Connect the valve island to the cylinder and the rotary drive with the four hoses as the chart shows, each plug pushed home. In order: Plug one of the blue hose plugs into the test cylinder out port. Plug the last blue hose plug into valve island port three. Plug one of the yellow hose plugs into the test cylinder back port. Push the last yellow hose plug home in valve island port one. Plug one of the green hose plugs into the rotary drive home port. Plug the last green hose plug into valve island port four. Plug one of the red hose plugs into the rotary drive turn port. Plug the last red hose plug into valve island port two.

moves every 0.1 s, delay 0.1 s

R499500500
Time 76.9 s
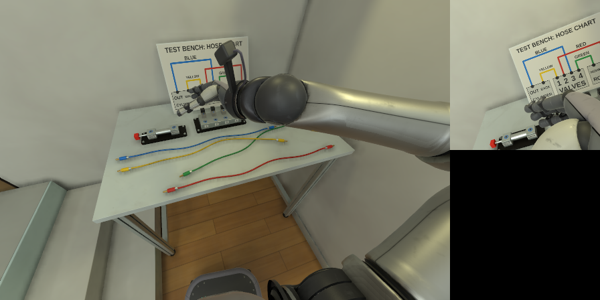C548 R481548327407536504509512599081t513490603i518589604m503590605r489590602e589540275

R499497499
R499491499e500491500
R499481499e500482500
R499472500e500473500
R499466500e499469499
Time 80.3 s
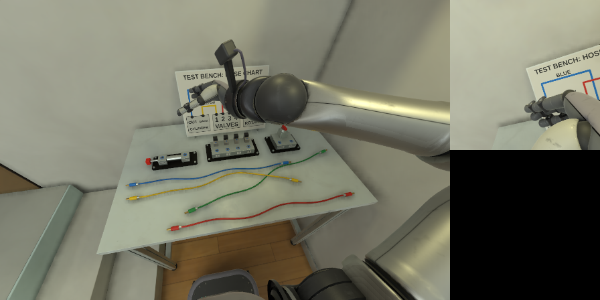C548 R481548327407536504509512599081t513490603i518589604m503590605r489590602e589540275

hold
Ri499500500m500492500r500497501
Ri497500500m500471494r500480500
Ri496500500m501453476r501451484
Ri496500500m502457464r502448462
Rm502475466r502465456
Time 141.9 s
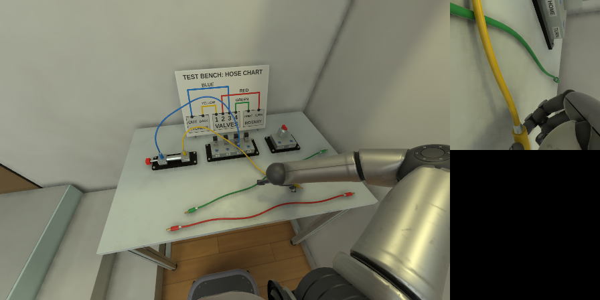C548 R572642327547584473550499586004t514526591i516549591m506537556r491535550e588556287

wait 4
R498490500t501506497i501495498
R497479500t501510495i501491495r500501499
R493463502501500501500t501511495i501490495m500500498e509489485
R489451504504501503500i502489495r500501498
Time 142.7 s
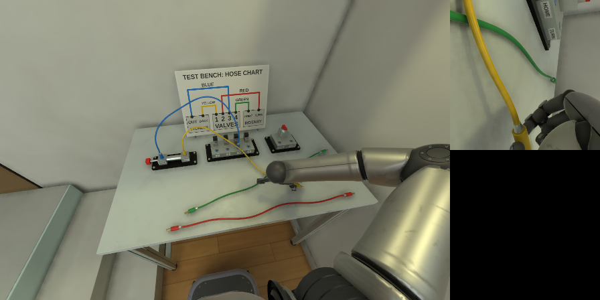C548 R571639327547584473550499587003t515527590i515548591m506537556r491535549e589555286

R483444507508503508500
R477443509513505512500m500501499
R471448511516506515500t502512494i501489493
R468455512518506516500t502511495
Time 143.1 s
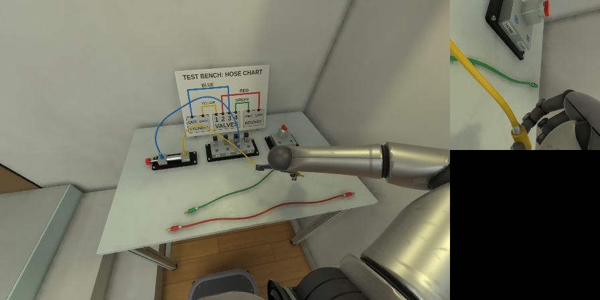C548 R566623330539590480553496585003t514527590i517548592m506538553r491536547e592551280

R467463513518506517500m500500499
R466470513518506517500
R466476514518507517500
R465480514518507517500
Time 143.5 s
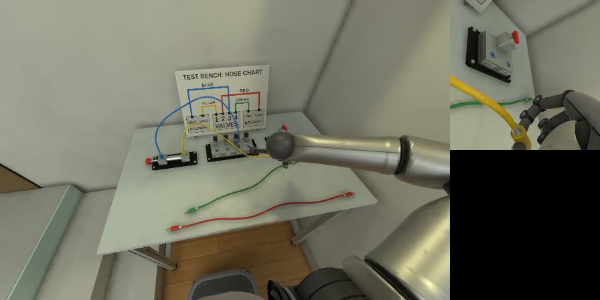C548 R555611335521598496560490580002t513528590i519547592m506538553r491536547e593548277

R464484514519507517500
R464487514519506518500t504510495
R464491514519506518500
R464493515518506518500e491501513
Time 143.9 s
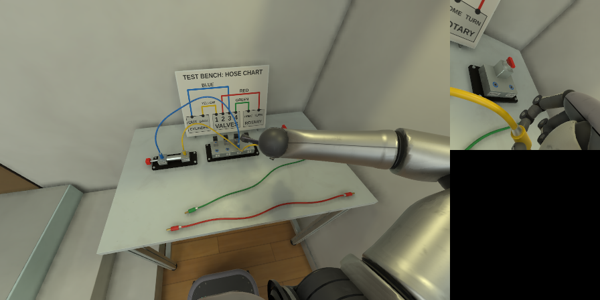C548 R544606340503599515568487572002t514528590i519547592m506538552r491536547e590546279

R464496515518506517500
R464498515518506517500
R463501515519506517500t504511496
R463503515519507518500
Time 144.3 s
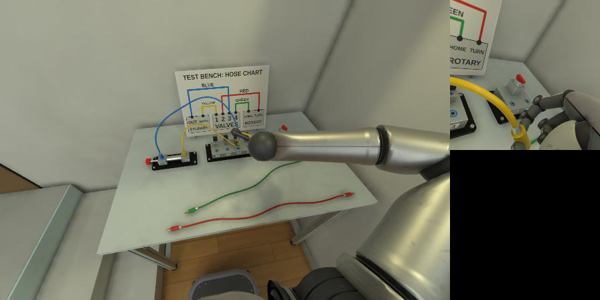C548 R532605345486593535575487565003t514527590i519547592m506538552r491536547e587546283

R463506515519507518500
R463508516519506518500
R463511516519506518500
R463514517519506517500
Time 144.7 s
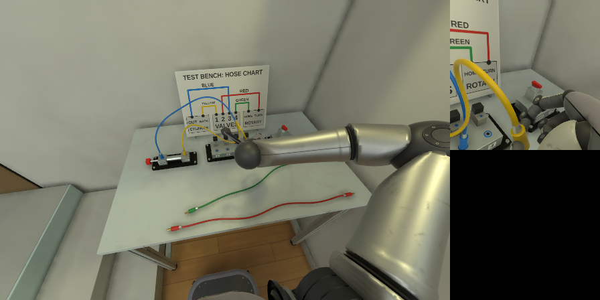C548 R521607351473580554582489557003t516527590i519547592m506538552r491536547e580547291

R463518517519506517500
R463522518518506517500
R464528518518506517500
R466532518517506516500
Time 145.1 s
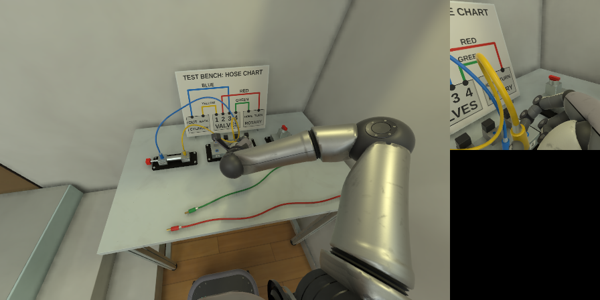C548 R509612357464561570587494549003t516527590i519547592m506538552r491536547e569552300

R472533516513504512500t504513494i499488492
R478532513508502508500t503511495i498489493r500501499
R486527509t503513494i499488492
R491522506t501511495i501491494
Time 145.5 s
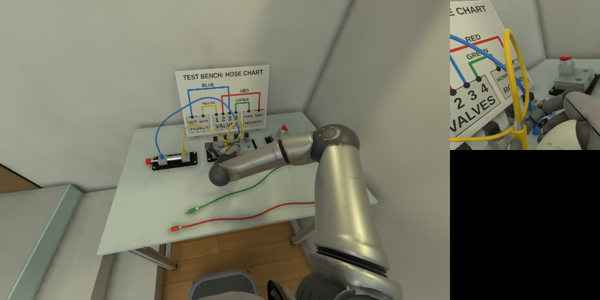C548 R500622363460546579589500545003t518527590i517547592m506538552r491536547e558562307

R495513504i500490494
R498507502
hold
hold
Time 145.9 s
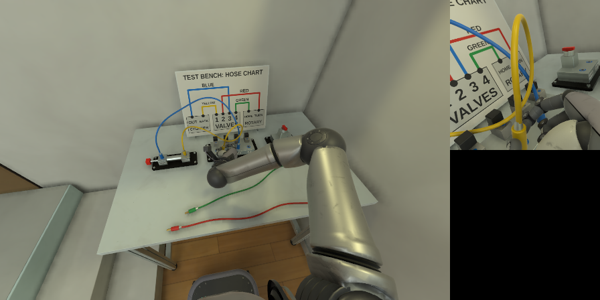C548 R499627364460546580589500545003t519527591i518547592m506538552r491537547e554566308

hold
R494500505499500499500
R489502510498500497500
R483504516495500495500
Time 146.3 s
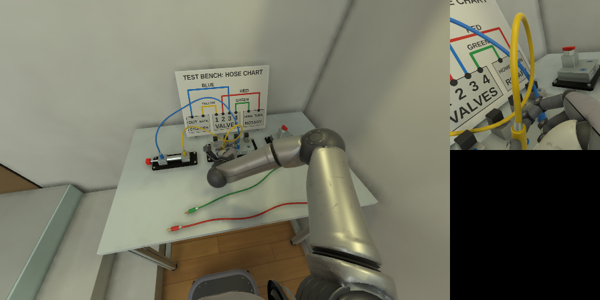C548 R498627365460546579589500545003t519527591i519547592m506538552r491537547e554566309

R482506517493500492500
R483508516491500491500
R487509512491500491500
R491508507
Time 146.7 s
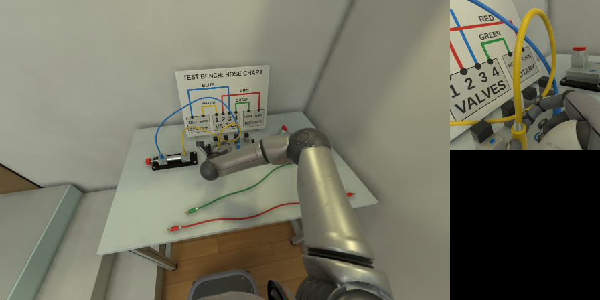C548 R493629370464555576589496545003t519527591i519547592m506538552r491537547e548567310

R496504503496500496500
Re501503500
hold
hold
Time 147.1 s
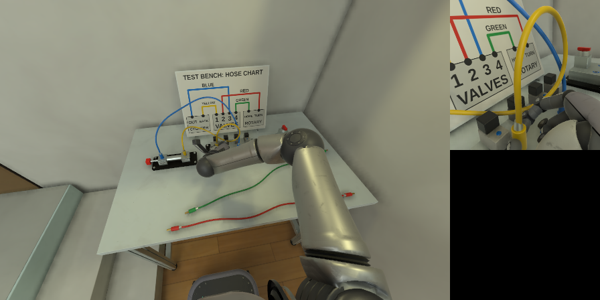C548 R492631372467560573589494545003t519527591i519547592m506538552r491537547e544568310

R499499499
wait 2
R499500499499500500500
R499501499498500500500
R499503499
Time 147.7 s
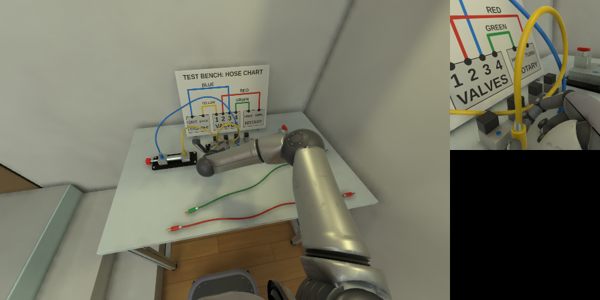C548 R492631372467560573589494545003t519527591i519547592m506538552r491537547e545568310

R499504499
R499505499
R499505500
hold
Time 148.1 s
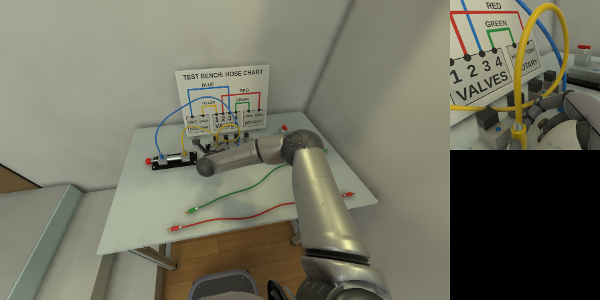C548 R492632371467561572589495545003t519527591i519547592m506538552r491537547e544569310

R500504499
R500506499
R500507499
Rt500514493i499488492
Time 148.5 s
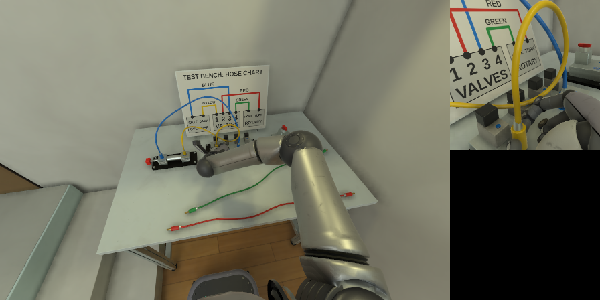C548 R492634372467561572589495545003t519527590i519547591m506538552r491537547e544569310

Rt500516492i500486491
Rt500518490i501484489
Rt501520489i503482488
R498502498t501522487i505481487
